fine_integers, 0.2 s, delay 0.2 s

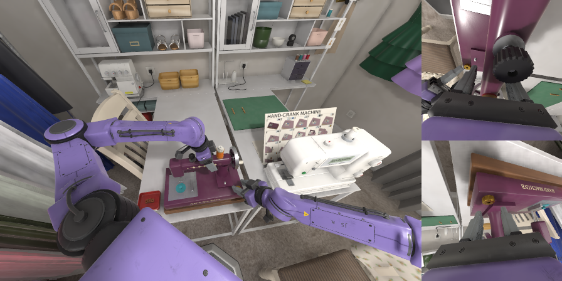R 411 74 134, 27 68 -69, -93 37 0, 40. L 412 216 209, 23 -26 -94, 76 65 1, 63. Base. Camera 117 41 717, 58 35 -74, 52 -85 0
41054,7448,13394,-13495,19878,5820,4019,41235,21624,20943,11834,25525,-1981,6338,0,0,0

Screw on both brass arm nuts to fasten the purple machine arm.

41123,7507,13379,-13499,19889,5821,4019,41176,21840,23963,11608,25696,-2065,6337,4,0,2
